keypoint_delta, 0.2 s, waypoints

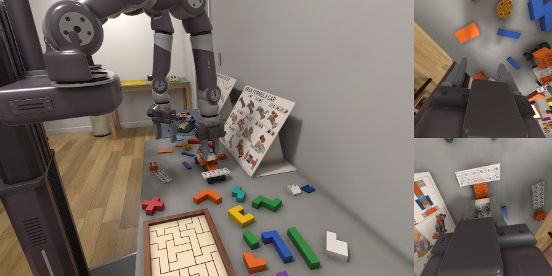R 0 365 759, -1 100 0, -94 -1 -33, 31. L -185 350 911, 0 100 0, 86 0 -51, 71. Base. Camera 447, -1 37 93, 100 3 0

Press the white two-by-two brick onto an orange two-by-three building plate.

R500500500471499489530500510 L500500500 B500500500
